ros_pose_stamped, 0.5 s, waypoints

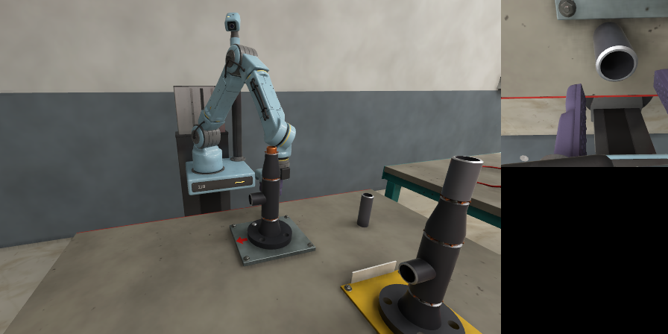R 531 176 86, 1 0 -100, 18 -98 0, 52. Base. Camera 1163 -113 406, -91 28 -32, 29 96 0
pose: {position: {x: 0.5306, y: 0.1757, z: 0.0855}, orientation: {x: -0.996, y: -0.092, z: -0.006, w: 0.001}}
gripper: {position: 0.0515}
base: {forward: 0.0000, left: 0.0000, turn_left: 0.000}

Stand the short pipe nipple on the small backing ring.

pose: {position: {x: 0.5409, y: 0.1683, z: 0.0655}, orientation: {x: -0.996, y: -0.092, z: -0.007, w: 0.001}}
gripper: {position: 0.0432}
base: {forward: 0.0000, left: 0.0006, turn_left: 0.000}
